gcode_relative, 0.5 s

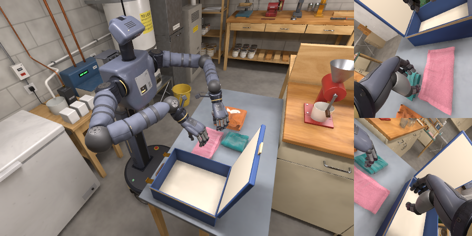R 524 -185 210, 3 0 -100, 100 6 3, 36, tips 15 21 124, 21 72 125, 4 72 125, -13 72 122, -28 75 109. L 555 30 126, -1 2 -100, -62 78 2, 39, tips 15 -20 124, 21 -74 125, 4 -74 125, -13 -74 122, -28 -76 109. Base. Camera 754 -740 854, -39 66 -64, 89 45 -9

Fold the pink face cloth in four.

T1 G91 G1 X-29.2 Y-57.6 Z12.5 A0.1 B1.0 C2.2 S35.9
T2 G91 G1 X-17.3 Y-43.7 Z-11.2 A1.0 B1.0 C-13.3 S39.6
T2 M100 (middle) 0.0 -0.9 0.0
T2 M100 (ring) 0.0 -0.9 0.0
